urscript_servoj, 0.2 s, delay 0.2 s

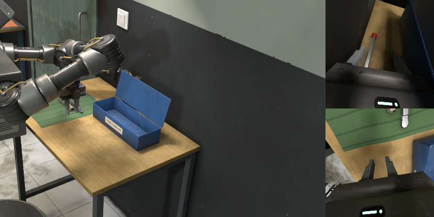R joints 117 10 -100 129 -69 17 117, 366 -67 72, 0 0 -100, 100 7 0, 31. L joints 85 -3 -102 40 -27 37 -110, 695 -135 20, 7 -83 -55, -100 -9 0, 79. Torso joints 572. Base. Camera -240 -1473 934, 55 69 -48, 81 -57 10
servoj([2.0398, 0.1686, -1.7390, 2.2562, -1.2033, 0.3025, 2.0386]) # right
rq_move(183) # right
servoj([1.4914, -0.0511, -1.7750, 0.6987, -0.4684, 0.6486, -1.9178]) # left
rq_move(73) # left
set_torso([0.572])
set_base([0.000, 0.000, 0.0000])

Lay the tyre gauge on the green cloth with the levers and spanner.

servoj([1.4840, -0.0559, -1.7750, 0.6942, -0.4627, 0.6397, -1.9177]) # left
set_base([0.000, 0.000, -0.0002])
